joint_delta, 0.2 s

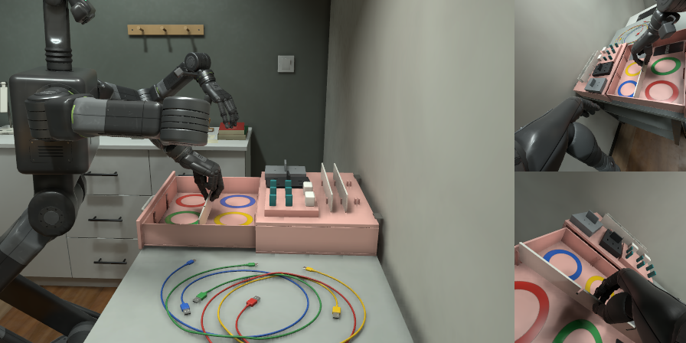R joints 97 33 -111 135 -138 94 -61, 388 -109 872, 6 -1 -100, 97 -22 7, 0, tips 15 40 125, 24 55 125, 7 54 125, -10 43 56, -21 39 53. L joints 64 53 -35 110 87 -86 -8, 457 215 1015, 0 0 -100, -57 82 0, 96, tips 15 12 123, 21 -106 124, 4 -106 125, -13 -107 122, -28 -104 102. Torso joints 259. Base. Camera 263 -1283 1324, 21 93 -31, 98 -22 0

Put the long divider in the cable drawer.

R492498493497488498504500t501515494i498495498m499492497r500499499l501500500 B500500500
